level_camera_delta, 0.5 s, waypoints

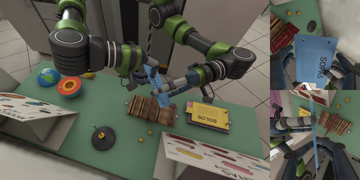R 41 341 276, 53 82 20, -82 56 -10, 1, tips 0 -9 145, 12 9 146, -12 9 146. L 88 390 247, -80 59 -8, -49 -74 -46, 116, tips 0 67 145, 12 -66 146, -12 -66 147. Base. Camera 653, -1 83 55, 100 1 0

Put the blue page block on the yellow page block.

R500500500500500500499t500519491i500483491m500483492 L500500500500500500467t500462500i500529501m500529502 B500500500
